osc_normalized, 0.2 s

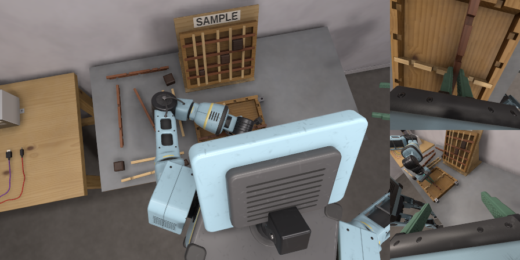R 531 -314 350, 5 82 -58, 100 -9 -3, 110. L 341 98 54, 16 1 -99, -85 -51 -14, 11. Base. Camera 59 201 1113, 21 7 -98, 32 -95 0

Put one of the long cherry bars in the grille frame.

[0.000, 0.000, 0.000, 0.000, 0.000, 0.000, -1.00, -0.003, -0.008, -0.054, 0.065, 0.034, 0.000, 1.00, 0.000, 0.000, 0.000]
